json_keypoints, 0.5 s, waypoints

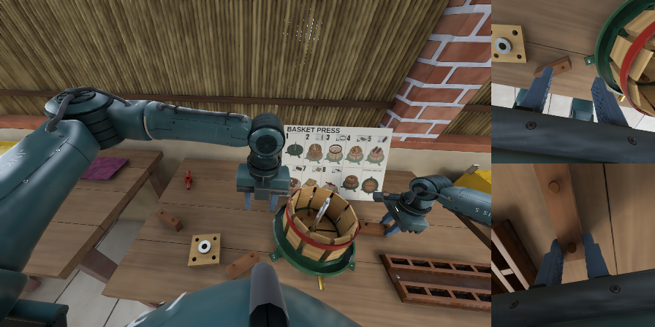R 445 -444 39, 0 0 -100, 100 -4 0, 25. L 372 -6 214, 0 -1 -100, -1 -100 1, 50. Base. Camera 114 8 570, 76 7 -64, 9 -100 0
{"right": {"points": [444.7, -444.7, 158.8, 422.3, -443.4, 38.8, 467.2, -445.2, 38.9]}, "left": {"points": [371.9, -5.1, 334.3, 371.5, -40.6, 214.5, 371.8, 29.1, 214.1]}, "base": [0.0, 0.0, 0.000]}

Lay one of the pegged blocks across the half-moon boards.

{"right": {"points": [436.9, -439.8, 181.0, 426.9, -439.4, 61.0, 447.3, -440.2, 61.0]}, "left": {"points": [393.4, 151.8, 309.4, 411.3, 122.5, 189.3, 374.8, 181.9, 189.6]}, "base": [-0.5, -0.9, 0.000]}
